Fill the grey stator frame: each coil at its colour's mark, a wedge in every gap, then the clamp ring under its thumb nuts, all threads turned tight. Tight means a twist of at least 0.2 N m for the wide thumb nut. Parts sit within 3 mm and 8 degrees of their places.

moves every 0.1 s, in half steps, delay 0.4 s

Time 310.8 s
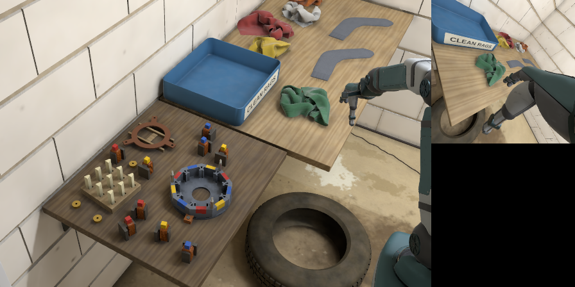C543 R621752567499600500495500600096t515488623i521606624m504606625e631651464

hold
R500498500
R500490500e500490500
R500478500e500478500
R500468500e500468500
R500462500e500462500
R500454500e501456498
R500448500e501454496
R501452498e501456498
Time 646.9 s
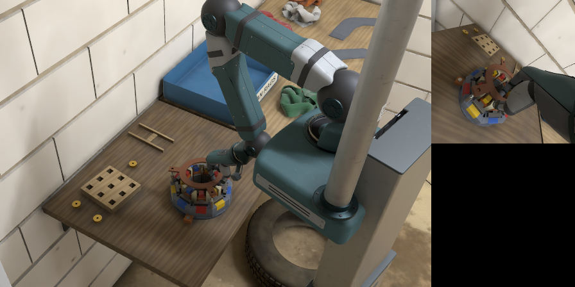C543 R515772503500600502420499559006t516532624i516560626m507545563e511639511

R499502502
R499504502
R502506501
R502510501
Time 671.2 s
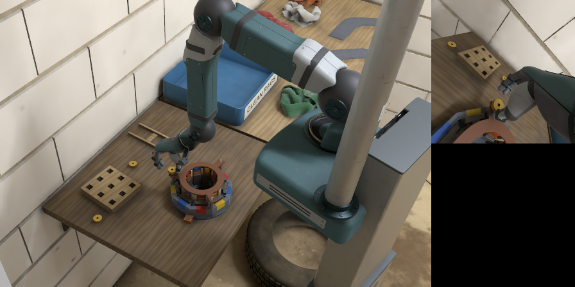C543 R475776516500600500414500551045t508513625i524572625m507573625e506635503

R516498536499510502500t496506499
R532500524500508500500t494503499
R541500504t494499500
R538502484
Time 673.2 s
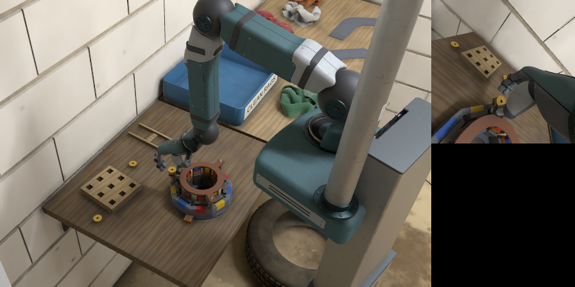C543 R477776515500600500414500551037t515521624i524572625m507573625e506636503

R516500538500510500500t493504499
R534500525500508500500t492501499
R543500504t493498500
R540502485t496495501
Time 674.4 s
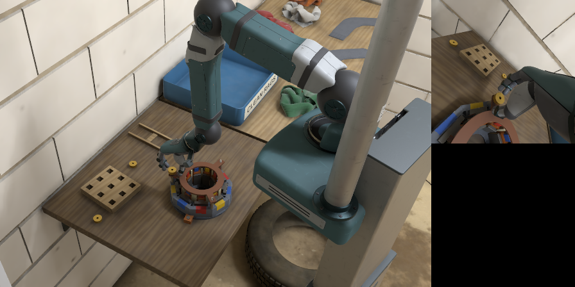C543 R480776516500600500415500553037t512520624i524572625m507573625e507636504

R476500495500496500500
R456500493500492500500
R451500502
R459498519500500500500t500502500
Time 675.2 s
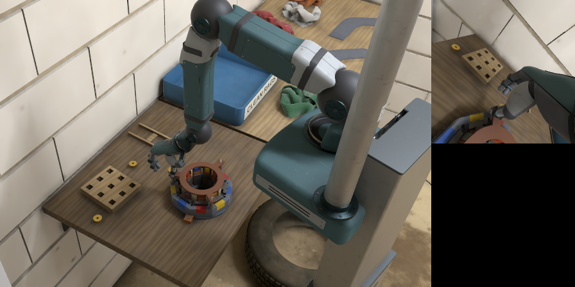C543 R472776515500600500413500550041t517517625i524572625m507573625e505636501

R541500504t493499500
R538500484
R532502464500496500500t499496501
R525502453500494500500t501496501
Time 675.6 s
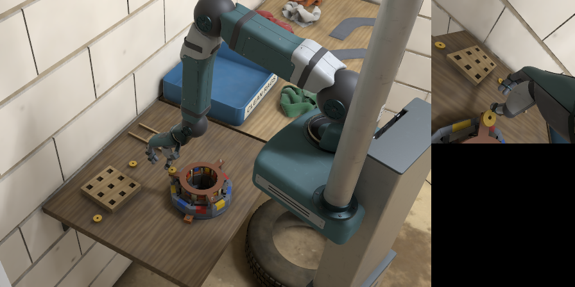C543 R472776523500600499416501555032t517525624i524572625m507573625e507636504

R513500464t504496501
R504500487500498500500
Rt503499500
hold
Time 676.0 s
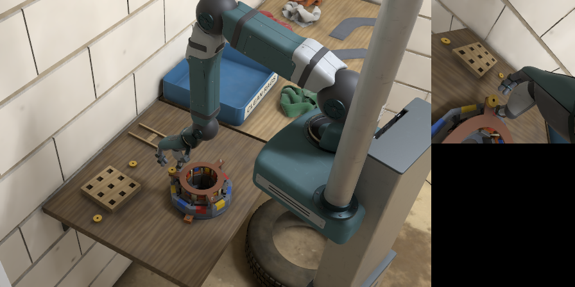C543 R479776519500600500416500554034t510523624i524572625m507573625e508635505

hold
hold
R500480500t500503500m500499500
R497460503t501508499i500497500m500496499
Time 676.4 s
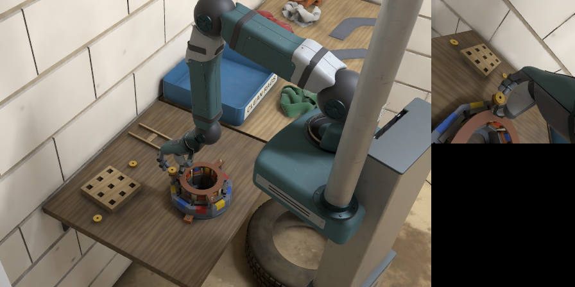C543 R480776516500600500415500553036t514521624i524572625m507573625e507636504

R481442513t500504500i500499500m500498500
R462440528t500499500m500500501
R432458551500502500500
R408486568m500501500
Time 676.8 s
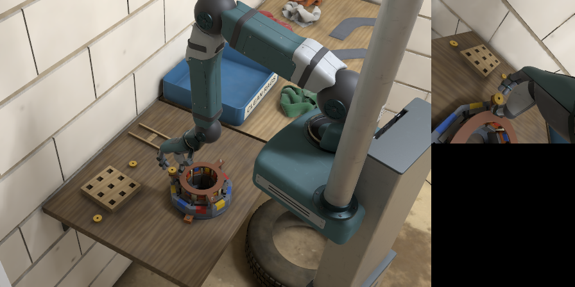C543 R480774516500600500415500553035t515522624i524572625m507572625e507634503

R395518579500502500500
R397544579500502500500
R410566569
R427580555
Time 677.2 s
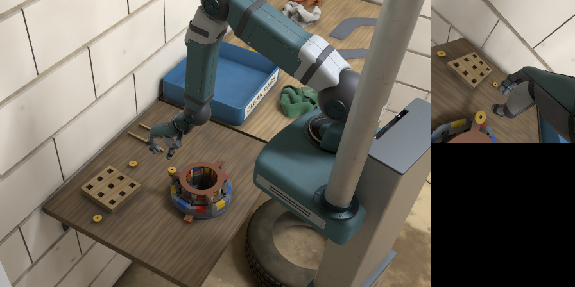C543 R469764523500600500415500553033t515523624i524571625m507572626e510625502

R454586534501502502500
R481584515
R497566503
R502544501
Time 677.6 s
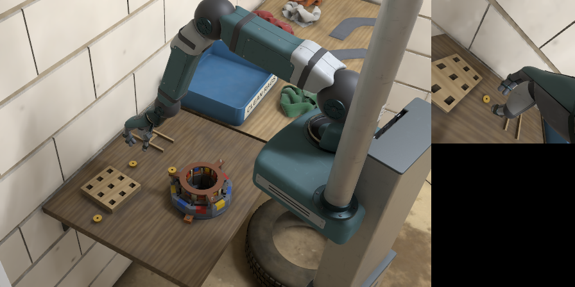C543 R449774539501600499416501554034t515523624i524571625m507572625e507639505

R501522498
hold
R500500500
hold
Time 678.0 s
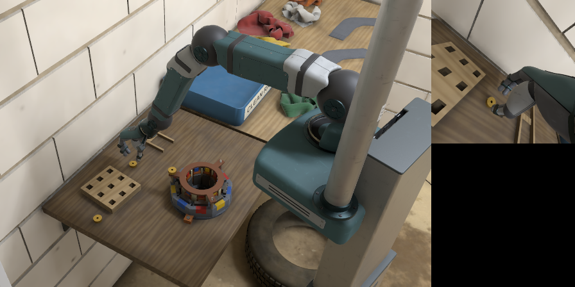C543 R445789542500600500416501555034t515523624i524571625m507572625e506658507

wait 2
R500508500
R501516502
R501526502
R502530501
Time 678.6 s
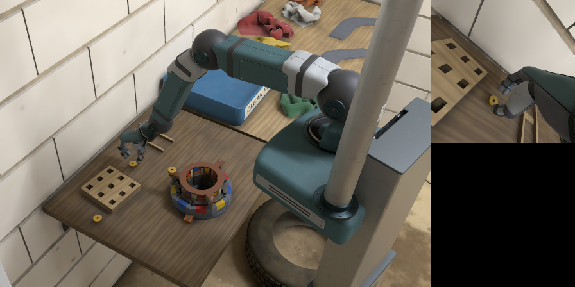C543 R445791542500600500416500555034t515523624i524571625m507572625e506661507

R500526500
R500520500
hold
hold
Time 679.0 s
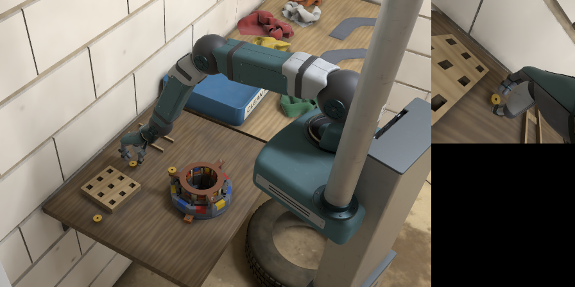C543 R445795542500600500417500555034t515523624i524571625m507572625e506664507

R500502500t500505500i500496500m500495500
hold
Ri500496500m500495500
Rt500505500i500496500m500495500
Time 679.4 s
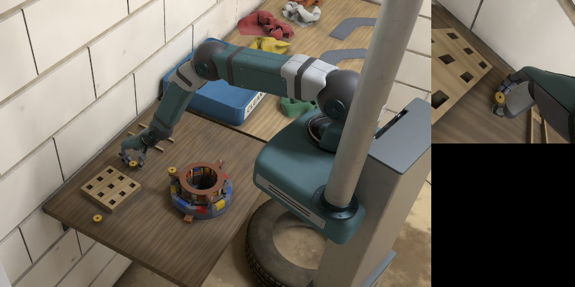C543 R445798542500600500417500555034t515523624i524571625m507572625e506668506

Ri500496500m500495500
Rt500505500i500496500m500495500
Rt500505500i500496500m500495500
Rt500502500i500501500m500499500
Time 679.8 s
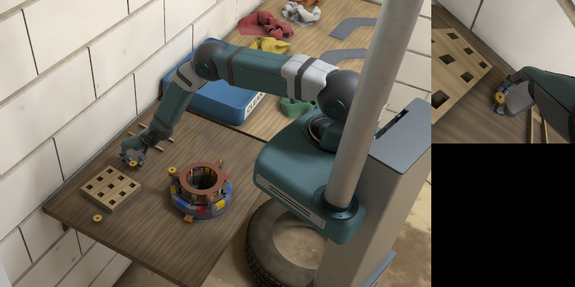C543 R445798542500600500417500555026t515525624i524567625m507566625e506669506

Rt501511497i499497499m499496498
Rt502521493i498492497m499492496
R500502500t503527490i498488496m499488494
Rt502525491i498487496
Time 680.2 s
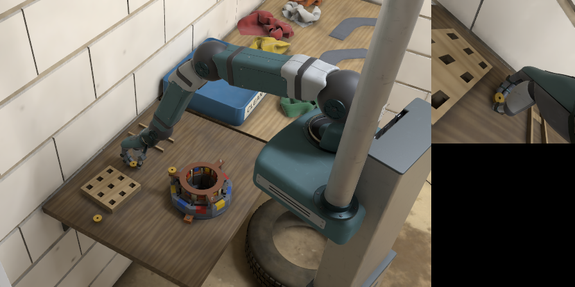C543 R445798542500600500417500555021t515527625i524563625m507562626e506668506

Rt502521493m500490496
Rt501518494i498489497m500492497
Rt501516495i499490497m500493497
R500498500t501517495
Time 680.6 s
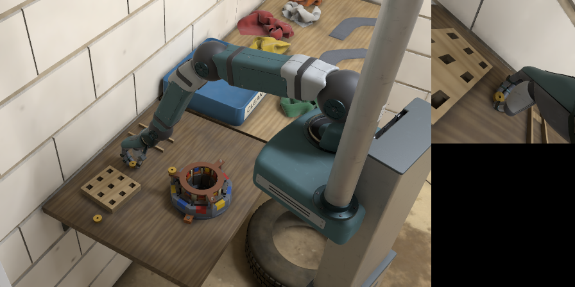C543 R445798542500600500417500555017t515531624i524564625m506560625e506669506

R500490500
R500476500
R499454502
R502436501
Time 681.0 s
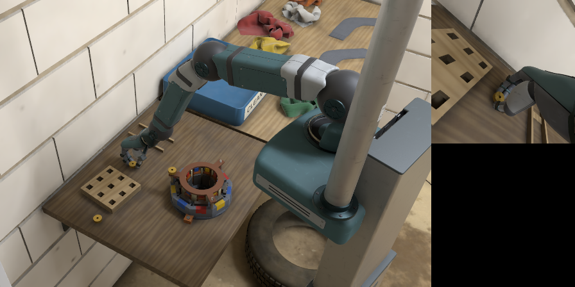C543 R445798542500600500417500555017t515530624i524564625m506561625e506668506

R515428498t502519494i498490497
R531426495500502500500t502517495
R559426491498506499500t502520494i498489497m499492497
R583428488498508499500t503522492i498488496m499490496
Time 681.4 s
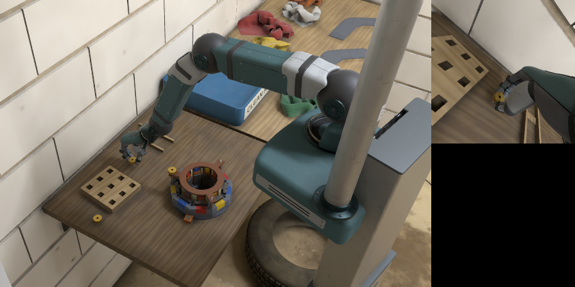C543 R445792542500600500417500555017t515530624i524564625m506560625e506663507

R596442485500508500500t503525491i497486495m499489495
R599458484501508498500t503524491
R601478484499510498500
R601494484499512498500
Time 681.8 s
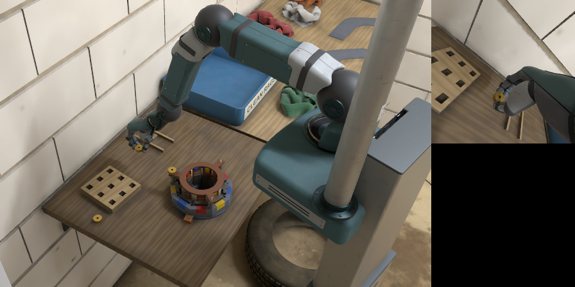C543 R454776541500600500418500557017t515530624i524564625m506560625e507645508

R603500485498512499500
R602502487500512500500
R600500486500514500500t503521493i498487496m500492497
R600502486501514498500t502520493i498488496
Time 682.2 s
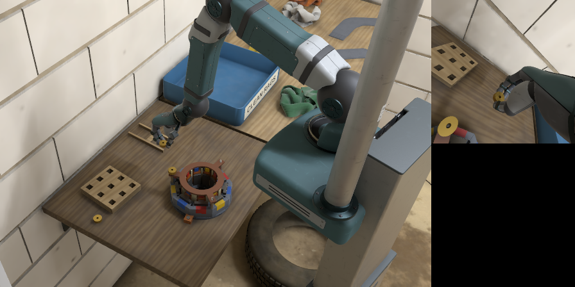C543 R474768537500600500422500563016t515531624i524564625m505560624e513630510

R602502487501516498500t503521493i498487496
R600506486498518499500t502520494
R585514488498516499500t502518494i499488496m501493497
R567522491501512498500t502516495i499489496m501494497
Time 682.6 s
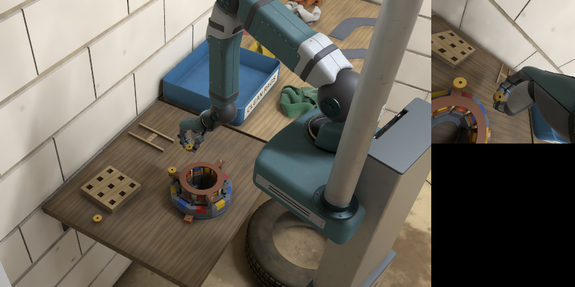C543 R495768534499600500429499570016t515531624i524564625m505560625e519628515

R541520496501508498500
R517514499t502517495i498490497
R506510500
R502506501
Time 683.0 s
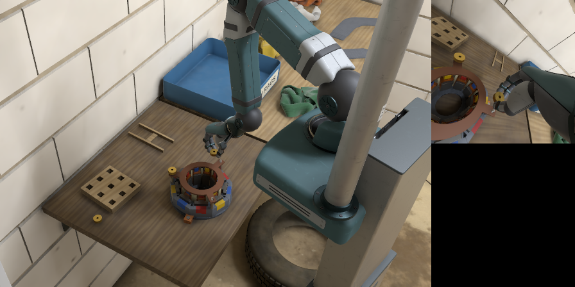C543 R514770531500600500437500578016t515530624i524563625m506560625e525630522

hold
hold
hold
hold
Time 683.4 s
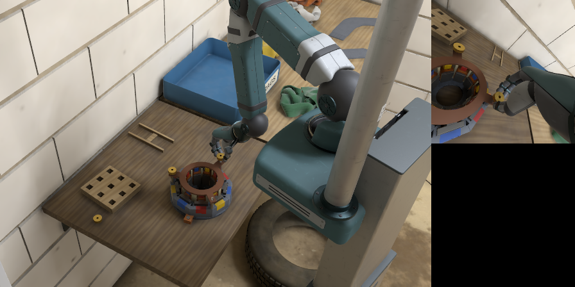C543 R518773530500600500439500579017t515530624i524563625m507560625e527634525

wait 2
R500502500
R500504500
R500506500
R500506500
R500506500
R500506500
R500506500
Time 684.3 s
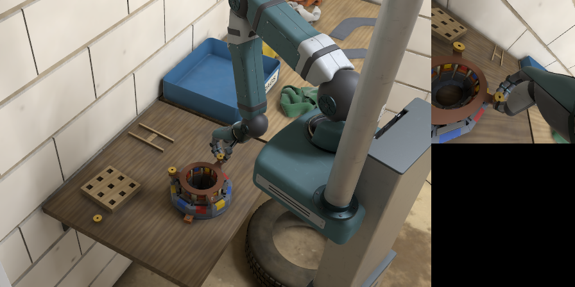C543 R518774530500600500439500579017t515530624i524563625m507560625e527635525

hold
Rt504518494i498489496
Rt504521493i497487496m499492497
Rt505524491i497486495m499490496
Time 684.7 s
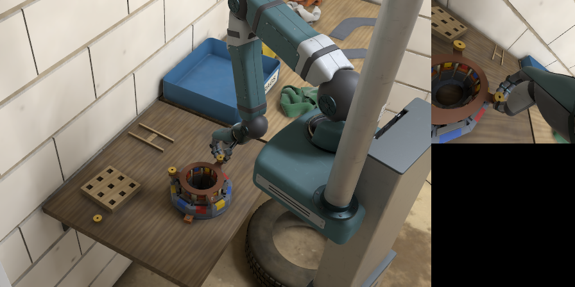C543 R518775531500600500439500579017t514530624i524563625m507560625e527636526

Rt505525491
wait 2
Rt503513497i499493498m500495498
Rt500500499i500499500m500499500
Rt500498500i500502500m500502500
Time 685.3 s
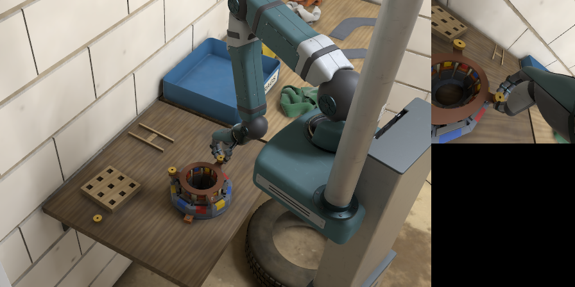C543 R518776531500600500439500579016t514530624i524563625m506560625e526637526

Rt500496500i500504500m500504500
Rt501492500i500509500m500511500
Rt501492500i500509500m500512500
Rt501495500i500505500
Rt501499500i500501500m500503500
Ri500499500m501499500
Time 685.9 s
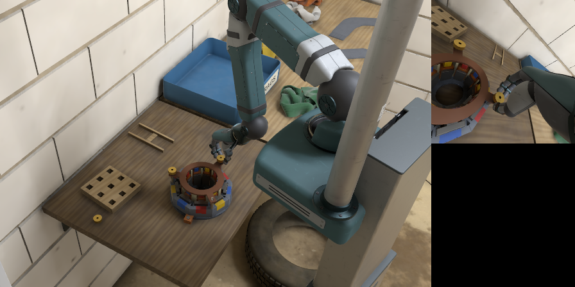C543 R518776531500600500439500579023t514527624i524566625m506564625e526637526

hold
hold
hold
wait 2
R475500501500494500500
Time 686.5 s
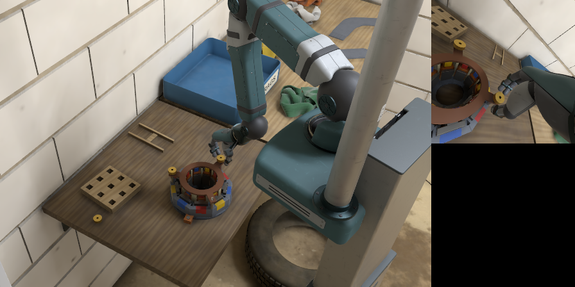C543 R518776530500600500439500579036t515521624i524572625m507572625e526637526

R452500506500490500500
R452500519
R467498534
R487498544501506502500t499504500
R508500544501510502500t496506499
R529500530500510500500t492506499
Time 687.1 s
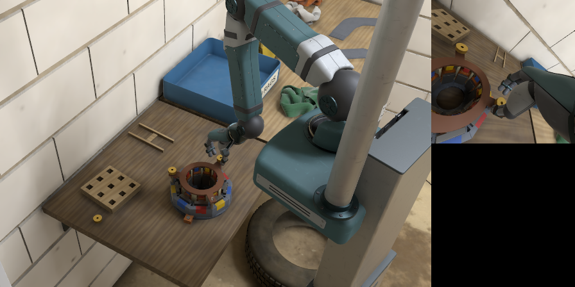C543 R514776531500600500436501577038t515519624i524572625m507572625e524636524

R541500510501510498500t491502499
R539502489500506500500t493498500
R528502475
R508502467500496500500t499495501
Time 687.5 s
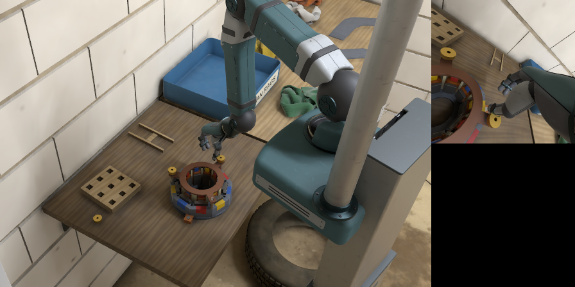C543 R510776538499600500439500579035t521522624i524572625m507572625e526635525

R488500465500490500500t501495501
R473500473500488500500t504495501
R463500485500490500500t509498501
R460500507500494500500t512503501
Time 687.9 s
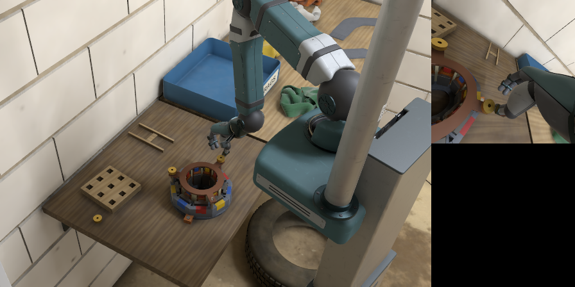C543 R517776538500600500442500582032t511526623i524572625m507572625e529636527

R469500528t511508500
R487498542502504501500t506511500
R508498544501510502500t501511499
R527500529500512500500t496509499
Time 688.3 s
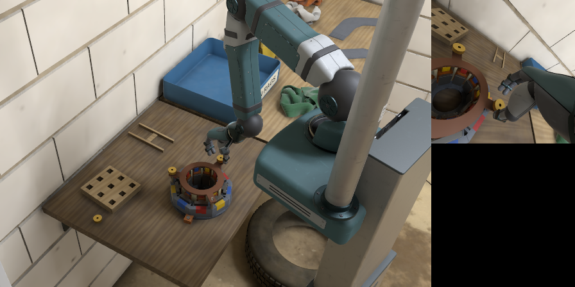C543 R513776532500600500437500577044t508514624i524572625m507572625e524636524

R538500512500510500500t494504499
R538500491t493500500
R528502475t493496501
R508502465500496500500t494492502
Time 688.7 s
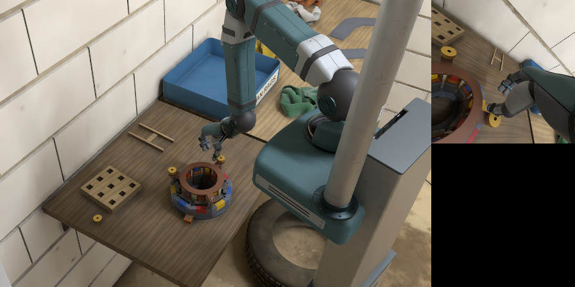C543 R510776538500600500438500579035t524522625i524572625m507572625e526635525

R491502462498490499500t498488502
R474502469498488499500t503486502
R463502478500490500500t508487502
R461500503t513497502
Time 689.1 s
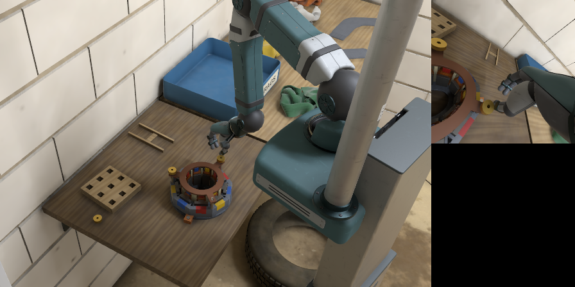C543 R517776538500600500442499582025t515532622i524572625m507572625e529636527

R469500526t513504501
R489500543500504500500t510508500
R507500546500508500500t505512499
R526500533502510501500t498513499
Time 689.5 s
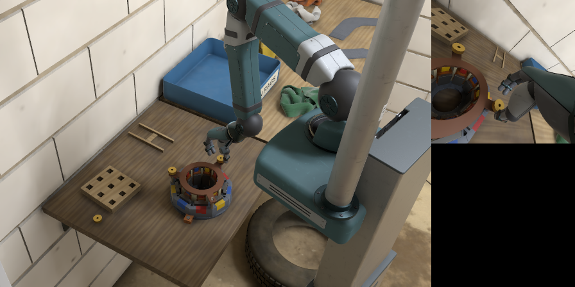C543 R513776532500600500436500577044t506513624i524572625m507572625e524636524

R537500515502510501500t494511499
R540500493500506500500t490505500
R531500474t491498501
R508502461500494500500t489493502
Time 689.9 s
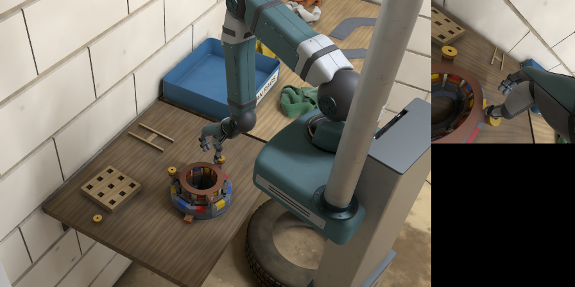C543 R511776538500600499438501579044t529514625i524572625m507572625e526635525

R488502457500490500500t491487503
R476504463498488499500t496481504
R468502474499488498500t502476505
R469502491t509472506
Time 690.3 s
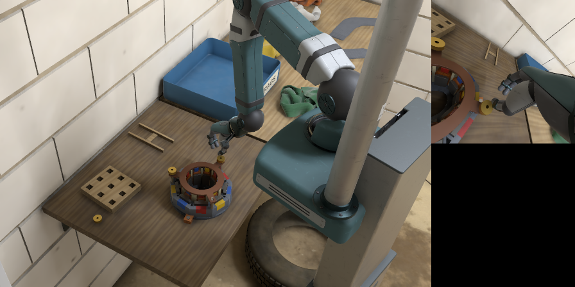C543 R517776539500600500443500582022t520535622i524572625m507572625e529636528

R479502508t513469506
R499504525498506499500t513469504
R517506534498510501500t511474501
R534506525500512500500t507479500
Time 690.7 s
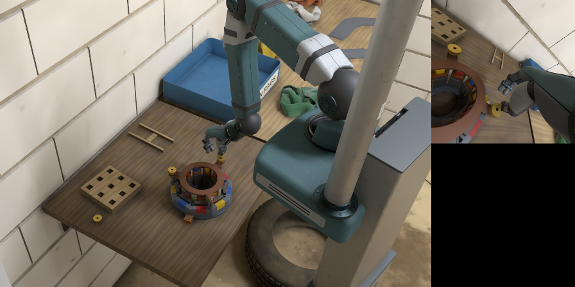C543 R512776534500600501436499577018t501539619i524572625m507572625e525636524

R546504508500512500500t499483499
R546504487t492484500
R538506465t490481501
R524506440499494498500t492477501
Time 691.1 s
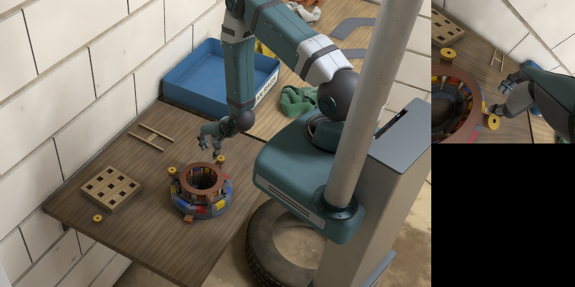C543 R510775539500600500438500578038t521519625i524572625m507572625e526635525

R511506430500490500500t497476501
R498502458t498498500
R498502487500498500500t499513500
Rt500517500
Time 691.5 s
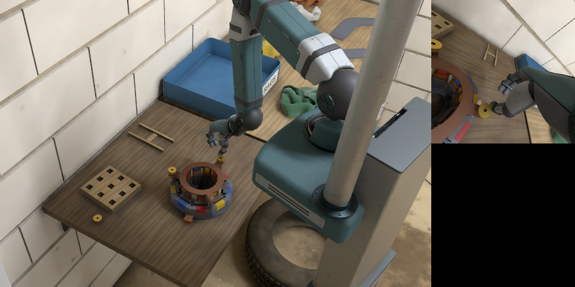C543 R517775540499600500443499582032t517525623i524572625m507572625e529635528

Rt501513500
hold
hold
hold
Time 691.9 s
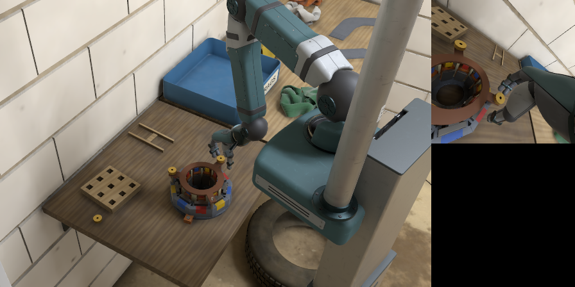C543 R518776530500600500439500579049t514508625i524572625m507572625e526638526

hold
R477500501500494500500
R452500506500490500500
R452498519500492500500
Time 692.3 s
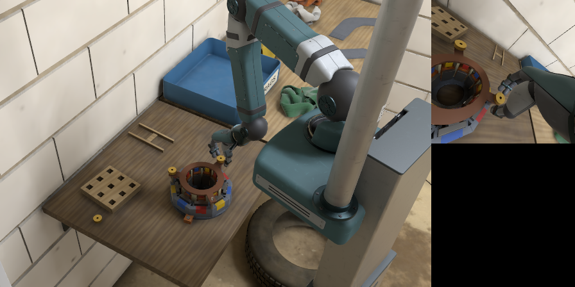C543 R518776530500600500439500579037t515520625i524572625m507572625e526638526

R467498532500498500500
R489498543500504500500t499503499
R508500544500510500500t497505499
R526500531500512500500
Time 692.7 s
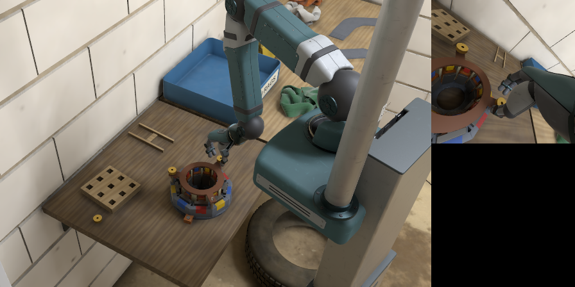C543 R513776531500600500436500577037t515520625i524572625m507572625e524637524

R540500512500510500500t491501499
R541500489t494499500
R531502472t496497500
R516502455500496500500t499495500
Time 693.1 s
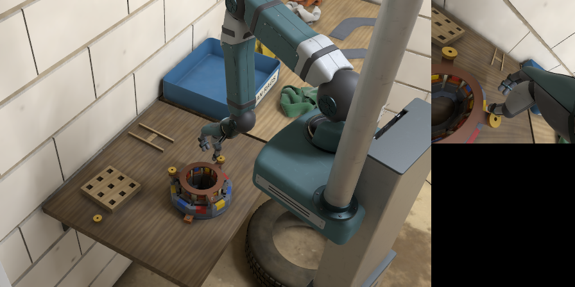C543 R510776538500600500438500579035t521522624i524572625m507572625e526636525

R506502445500492500500t501494501
R501500461t504494501
Rt504497501
Rt503500500
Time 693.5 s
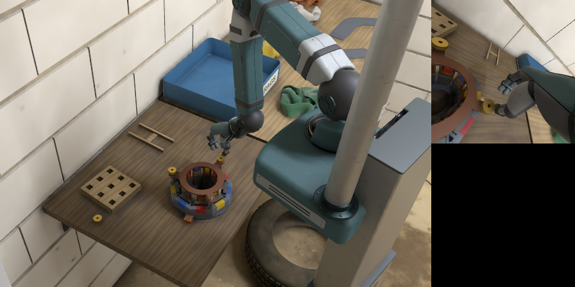C543 R517776538500600500442500581031t511527623i524572625m507572625e529636527

hold
Rt501501500
hold
hold
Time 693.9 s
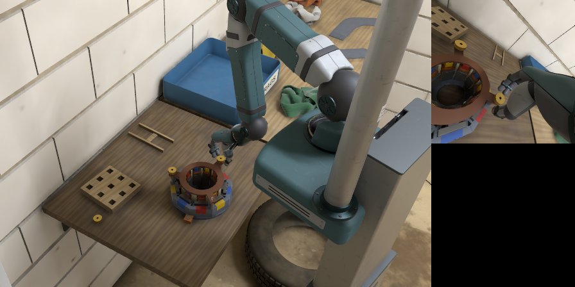C543 R518776530500600500439500579037t513520624i524572625m507572625e526638526

R500500500
R496500501500498500500
R477500501500494500500
R457500506500490500500
